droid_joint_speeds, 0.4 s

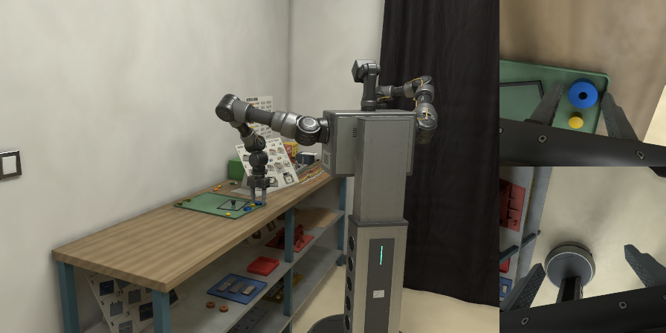R joints 123 28 -122 90 -75 29 148, 568 -274 256, 0 0 -100, 0 -100 0, 110. L joints -51 119 3 135 -39 -18 -83, 287 446 24, 0 0 -100, -69 -73 0, 54. Torso joints 760. Base. Camera -1678 682 612, 97 -10 -20, -10 -100 0

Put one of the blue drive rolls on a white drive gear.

[0.00, 0.00, 0.00, 0.00, 0.00, 0.00, 0.00, 0.00, -0.02, 0.03, 0.02, -0.01, 0.00, 0.02, 0.02, 0.88, 0.000, 0.000, 0.000, 0.000]
